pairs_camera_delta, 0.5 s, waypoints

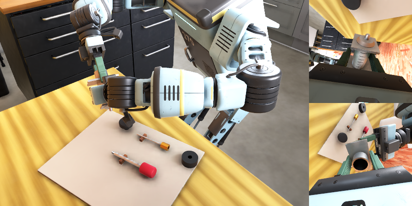R -156 -66 826, 29 95 -13, 27 -21 -94, 52. L -148 -36 828, -36 -5 93, -91 23 -34, 54. Base. Camera 648, -1 -77 -63

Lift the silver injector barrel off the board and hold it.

R: position x=+7 y=-1 z=+0 rotation rx=-2.8 ry=-4.4 rz=+0.8 grip=-10 | L: position x=+30 y=+4 z=-54 rotation rx=-3.3 ry=+1.2 rz=-3.9 | base forward=+0 left=+0 turn_left=+0.0
